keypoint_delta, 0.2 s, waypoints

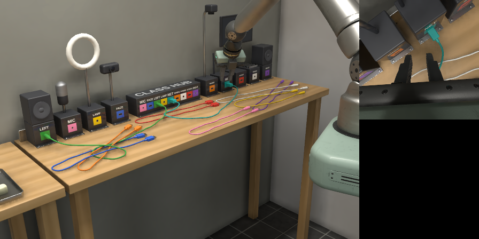R 176 418 1590, -10 89 44, 98 3 18, 25. Camera 497, -1 35 94, 100 3 0

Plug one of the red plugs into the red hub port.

R480500486517502508518502493
